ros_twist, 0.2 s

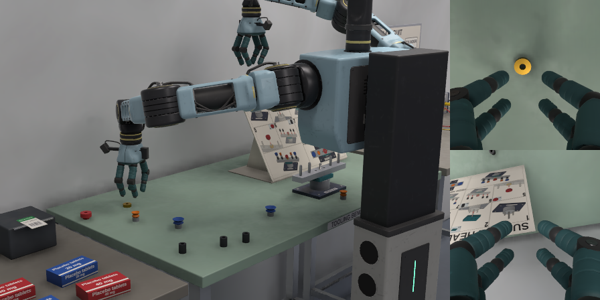R 523 -38 373, 0 0 -100, 0 100 0, 27, tips 19 -21 131, 19 22 131, -19 22 131, -19 -21 131. L 479 414 51, 0 0 -100, 59 -81 0, 34, tips 19 26 131, 19 -25 131, -19 -25 131, -19 25 131. Base. Camera -1041 1230 602, 78 -58 -25, -60 -80 0

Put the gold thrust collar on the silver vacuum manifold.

right_twist: {linear: {x: 0.000, y: 0.000, z: 0.000}, angular: {x: 0.00, y: 0.00, z: 0.00}}
right_gripper: {position: 0.027}
right_thumb: {thumb_x: 0.000, thumb_y: 0.000, thumb_z: 0.000}
right_index: {index_x: 0.000, index_y: 0.000, index_z: 0.000}
right_middle: {middle_x: 0.000, middle_y: 0.000, middle_z: 0.000}
right_ring: {ring_x: 0.000, ring_y: 0.000, ring_z: 0.000}
left_twist: {linear: {x: -0.011, y: 0.006, z: -0.062}, angular: {x: 0.00, y: 0.01, z: -0.12}}
left_gripper: {position: 0.025}
left_thumb: {thumb_x: 0.000, thumb_y: -0.013, thumb_z: -0.004}
left_index: {index_x: 0.000, index_y: 0.021, index_z: -0.005}
left_middle: {middle_x: 0.000, middle_y: 0.021, middle_z: -0.006}
left_ring: {ring_x: 0.000, ring_y: -0.024, ring_z: -0.006}
cmd_vel: {linear: {x: 0.000, y: 0.000}, angular: {z: 0.00}}
